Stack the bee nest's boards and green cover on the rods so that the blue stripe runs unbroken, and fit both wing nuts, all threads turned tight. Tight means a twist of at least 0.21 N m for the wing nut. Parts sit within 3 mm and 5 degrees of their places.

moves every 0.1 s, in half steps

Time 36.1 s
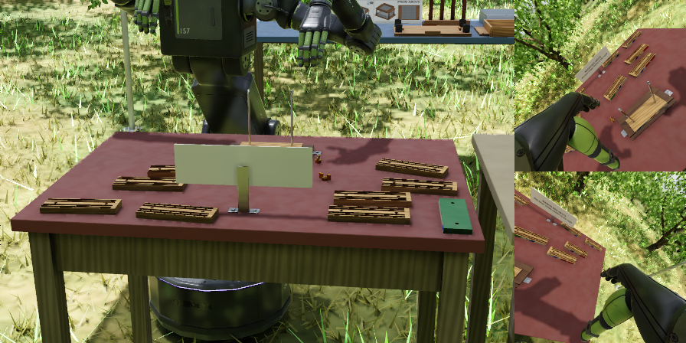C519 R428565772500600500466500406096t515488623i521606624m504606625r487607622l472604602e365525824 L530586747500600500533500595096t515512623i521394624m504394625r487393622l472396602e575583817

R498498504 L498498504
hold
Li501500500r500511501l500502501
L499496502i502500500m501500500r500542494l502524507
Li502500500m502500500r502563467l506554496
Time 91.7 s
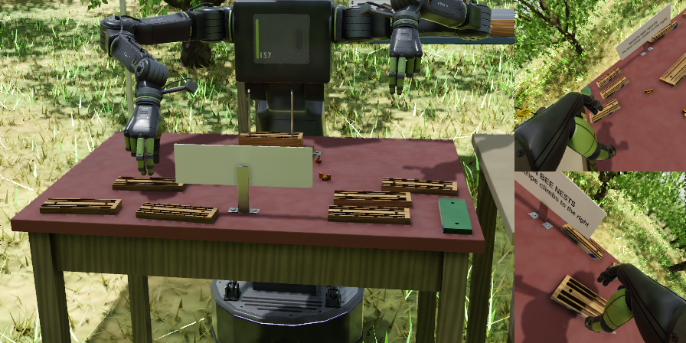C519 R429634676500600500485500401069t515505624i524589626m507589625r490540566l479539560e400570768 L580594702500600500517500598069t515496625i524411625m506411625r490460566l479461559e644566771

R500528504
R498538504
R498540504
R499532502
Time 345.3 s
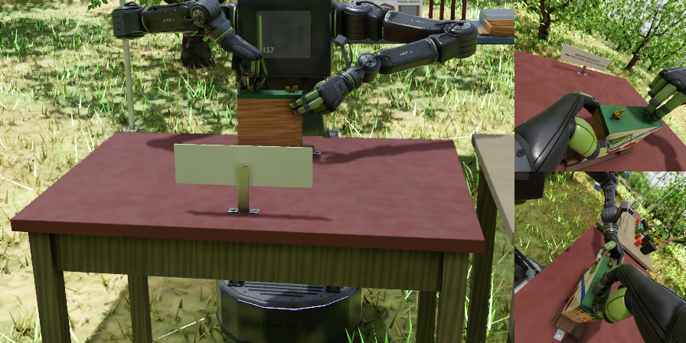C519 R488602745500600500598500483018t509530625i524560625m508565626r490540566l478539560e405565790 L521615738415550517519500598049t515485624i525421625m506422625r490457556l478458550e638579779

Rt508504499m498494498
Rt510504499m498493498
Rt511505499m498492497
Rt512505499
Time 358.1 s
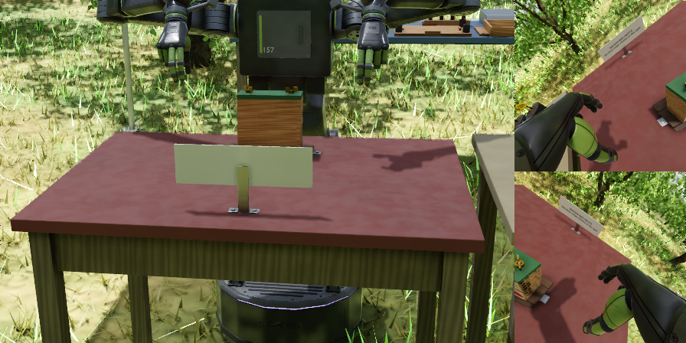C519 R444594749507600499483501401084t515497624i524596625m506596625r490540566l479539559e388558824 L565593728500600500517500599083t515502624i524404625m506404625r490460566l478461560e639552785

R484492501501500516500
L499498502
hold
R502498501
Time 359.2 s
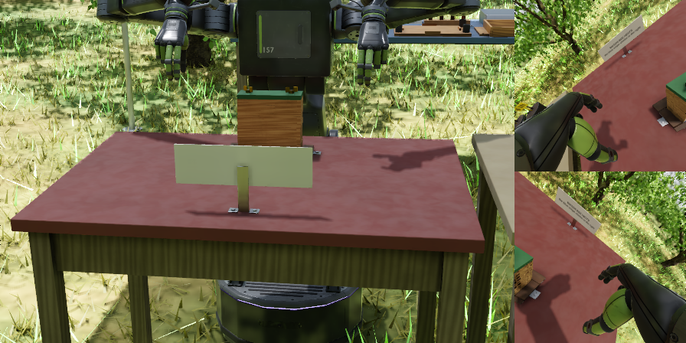C519 R441593749500600500483500401084t515497624i524596625m506596625r490540566l479539559e388557823 L564593728500600500517500599083t515502624i524404625m506404625r490460566l478461560e639552785

done
